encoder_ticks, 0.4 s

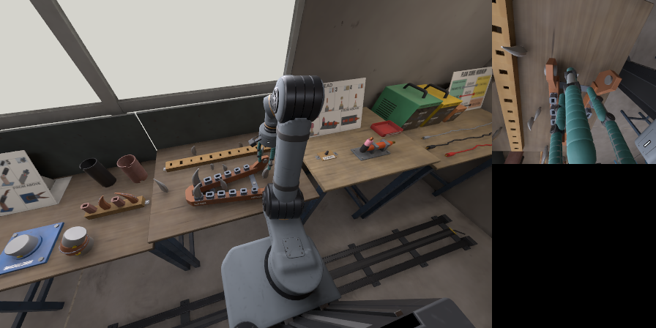R joints 8 6 11 120 -16 57 6, 494 -93 130, 0 0 -100, -57 -82 0, 60. Torso joints 698. Base. Camera 15 148 728, 62 -17 -76, -27 -96 0
2140,2117,2170,3415,1871,2699,2114,60,698,0,0,2048

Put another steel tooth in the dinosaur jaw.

2139,2122,2189,3434,1892,2653,2126,43,698,0,0,2048
